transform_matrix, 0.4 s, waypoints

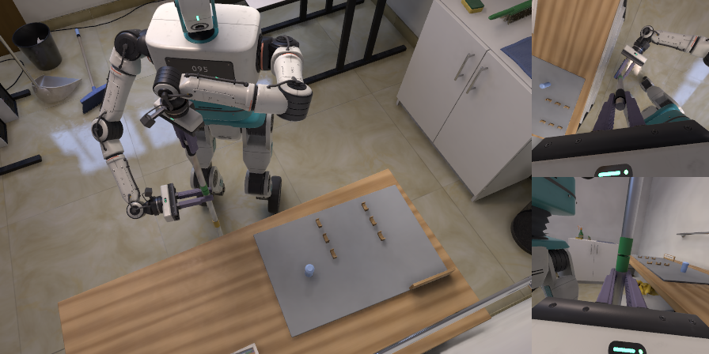R 362 8 52, -35 94 0, 94 35 -1, 21. L 368 0 366, -1 0 -100, -48 -88 0, 23. Base. Camera 985 326 1309, -49 -8 -87, -12 99 -3
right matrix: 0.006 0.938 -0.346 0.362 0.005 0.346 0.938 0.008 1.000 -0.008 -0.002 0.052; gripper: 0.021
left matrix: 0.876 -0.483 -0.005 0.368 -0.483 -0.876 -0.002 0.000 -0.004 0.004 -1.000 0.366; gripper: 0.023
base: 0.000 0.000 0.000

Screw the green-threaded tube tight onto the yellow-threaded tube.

right matrix: 0.002 0.938 -0.347 0.362 0.003 0.347 0.938 0.009 1.000 -0.003 -0.002 0.052; gripper: 0.000
left matrix: 0.279 -0.960 0.002 0.367 -0.960 -0.279 -0.008 0.000 0.008 0.001 -1.000 0.365; gripper: 0.000
